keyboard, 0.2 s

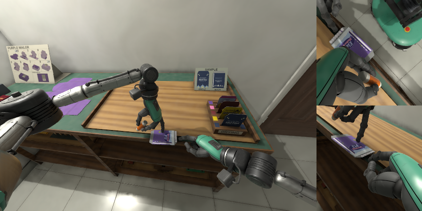R 95 459 214, -46 88 12, -34 -30 89, 0, tips 33 78 95, 29 110 121, 5 40 64, -10 37 58, -22 38 55. L -96 377 295, -64 77 -1, -72 -59 35, 12, tips 16 -32 124, 21 -59 127, 4 -58 126, -24 -136 105, -20 -37 55. Base. Head 18 29. Camera 1205, -5 67 74, 100 7 0

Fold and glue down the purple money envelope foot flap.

R> a5 L> x12
